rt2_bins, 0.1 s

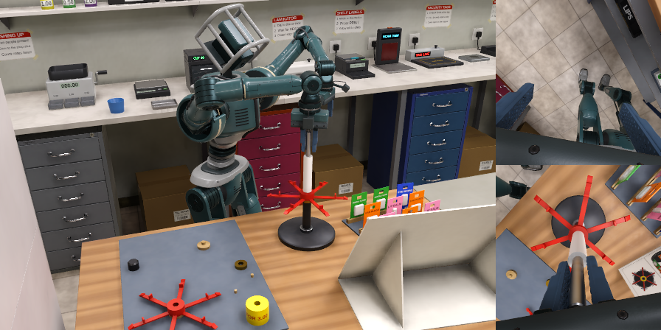R 490 -233 325, -1 0 -100, 95 33 0, 22. L 328 257 244, 0 0 -100, 0 -100 0, 110. Base. Camera 1074 -1483 907, -49 76 -42, 85 53 -3

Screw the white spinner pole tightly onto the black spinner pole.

0 128 128 128 128 128 170 203 128 128 128 128 128 128 0 128 128 128
